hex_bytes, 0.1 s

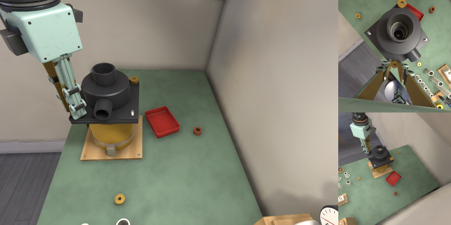R -213 355 362, 3 100 2, 76 -1 -65, 27. Camera 581, 7 70 71, 100 -9 0

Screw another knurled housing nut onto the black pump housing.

80B7FA8018107F79EFFFF
